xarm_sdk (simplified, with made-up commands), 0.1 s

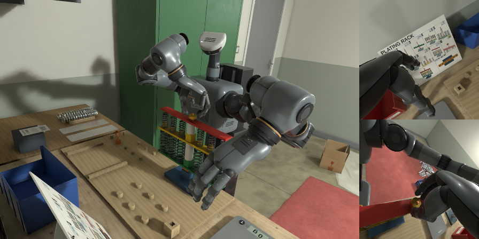R 376 238 1205, 0 1 -100, -79 62 1, 29, tips 17 24 123, 26 70 124, 6 70 125, -13 40 66. L 561 533 1173, 0 -26 -97, -100 1 0, 96, tips 17 13 122, 29 -106 123, 6 -107 125, -18 -107 121. Camera 898 809 1486, -59 -72 -38, -79 61 6
right.set_servo_cartesian([376.0, 237.6, 1205.4, 179.7, 0.2, -128.2])
right.set_gripper_position(261)
right.move_thumb(16.8, 23.9, 123.4)
right.move_index(25.6, 69.9, 124.3)
right.move_middle(5.6, 69.8, 124.6)
right.move_ring(-13.1, 40.0, 66.2)
left.set_servo_cartesian([560.7, 533.3, 1172.8, -179.9, -14.9, -90.6])
left.set_gripper_position(850)
left.move_thumb(16.9, 12.7, 121.9)
left.move_index(29.1, -106.0, 123.5)
left.move_middle(5.6, -106.9, 124.6)
left.move_ring(-18.0, -107.0, 121.0)

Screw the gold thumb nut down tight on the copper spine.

right.set_servo_cartesian([374.6, 236.8, 1205.2, 179.7, -0.2, -125.9])
right.set_gripper_position(263)
right.move_thumb(16.9, 24.2, 123.5)
right.move_index(25.4, 69.4, 124.3)
right.move_middle(5.6, 69.8, 124.7)
right.move_ring(-13.1, 39.9, 66.7)
left.set_servo_cartesian([560.0, 532.7, 1173.4, -180.0, -14.9, -90.6])
